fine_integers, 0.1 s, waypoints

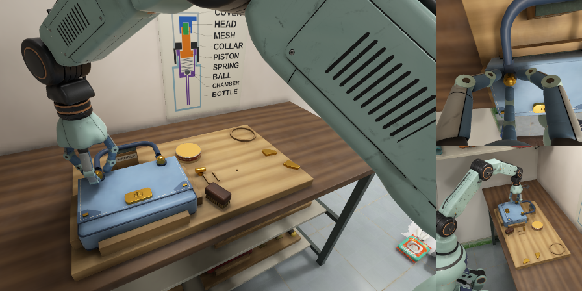R 490 338 108, 0 0 -100, -59 -81 0, 30, tips 0 -23 147, 20 11 147, -19 12 147. Base. Camera 12 278 462, 73 -40 -56, -45 -89 4
48987,33817,10761,-29869,9729,65,3001,0,-2309,14685,2018,1130,14672,-1945,1190,14660,0,0,0

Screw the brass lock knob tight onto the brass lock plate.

48987,33817,11161,-29944,9498,63,3235,0,-2509,14685,2218,1230,14672,-2145,1290,14660,50,3,-8
